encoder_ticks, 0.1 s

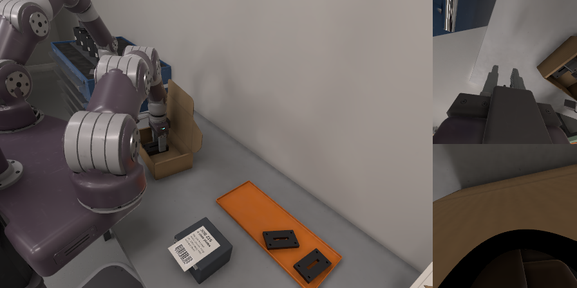R joints -34 70 15 55 0 39 59, 481 100 30, 0 0 -100, -41 -91 0, 56. L joints 21 47 8 88 0 38 -21, 480 356 162, -3 -1 -100, 1 -100 1, 30. Torso joints 786. Base. Camera -141 -523 683, 71 39 -59, 54 -83 9
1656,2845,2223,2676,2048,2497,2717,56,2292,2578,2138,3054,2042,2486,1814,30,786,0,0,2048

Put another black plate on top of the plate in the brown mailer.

1657,2848,2222,2673,2047,2499,2717,72,2292,2579,2138,3054,2042,2486,1815,30,786,0,0,2048
